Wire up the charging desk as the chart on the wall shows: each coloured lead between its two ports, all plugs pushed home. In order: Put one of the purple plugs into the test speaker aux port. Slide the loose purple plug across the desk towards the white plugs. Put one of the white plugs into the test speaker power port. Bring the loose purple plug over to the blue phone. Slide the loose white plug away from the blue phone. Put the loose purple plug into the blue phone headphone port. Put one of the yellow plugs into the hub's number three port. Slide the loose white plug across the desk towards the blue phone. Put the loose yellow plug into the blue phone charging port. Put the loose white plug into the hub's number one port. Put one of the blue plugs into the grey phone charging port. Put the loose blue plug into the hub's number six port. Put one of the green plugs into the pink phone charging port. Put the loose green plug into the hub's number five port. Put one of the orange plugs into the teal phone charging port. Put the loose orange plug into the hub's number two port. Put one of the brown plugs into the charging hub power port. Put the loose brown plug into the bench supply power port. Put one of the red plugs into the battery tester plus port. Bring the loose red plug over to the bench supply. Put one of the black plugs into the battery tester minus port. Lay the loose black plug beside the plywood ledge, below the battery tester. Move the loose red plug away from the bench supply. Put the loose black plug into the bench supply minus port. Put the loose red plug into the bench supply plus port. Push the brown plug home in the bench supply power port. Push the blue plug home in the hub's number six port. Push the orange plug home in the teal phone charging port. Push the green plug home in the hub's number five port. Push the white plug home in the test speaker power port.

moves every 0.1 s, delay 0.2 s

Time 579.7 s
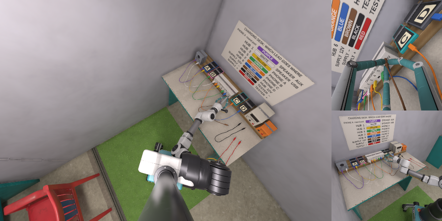C569 R622767383572525565481597483006t500490699i508505699m492504699e514744266

R496518505501513499500e530507501
R497514501501508499500e521505500
hold
hold
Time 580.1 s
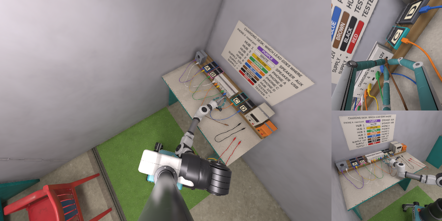C569 R621773384582524552480597487006t500490699i508505699m492504699e523746266

hold
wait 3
R499501500
hold
R499501500
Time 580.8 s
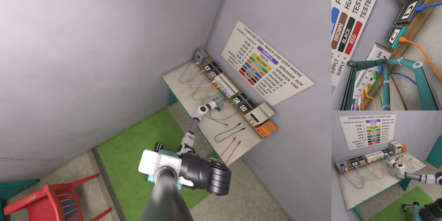C569 R621773384582524551480597488006t500490699i508505699m492504699e523747266

hold
hold
R502501500500496500500e508503494
R506502502500492500500e517507488
R509503502500491500500
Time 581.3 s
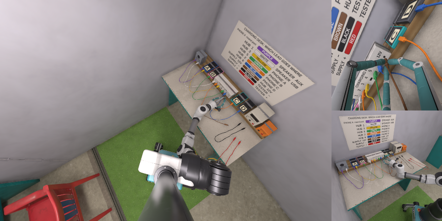C569 R621774385582524552480597487006t500490699i508505699m492504699e524747266

R508502503500492500500
R505501503
hold
hold
